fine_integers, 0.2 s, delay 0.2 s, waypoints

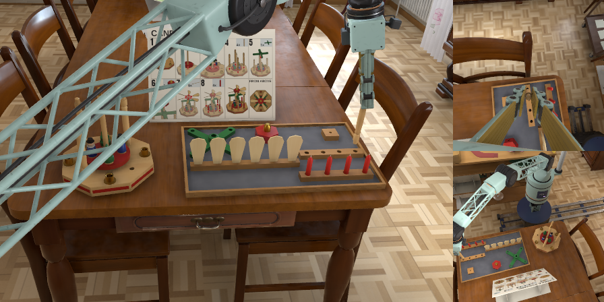R 714 -878 962, -5 -22 -97, -97 25 -1, 16. Base. Camera -358 -345 1544, 82 -11 -57, -11 -99 4
71386,-87848,96164,18135,-23403,2146,1611,0,0,0

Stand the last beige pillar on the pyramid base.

71353,-84075,99364,18199,-23462,1922,838,16,-67,0
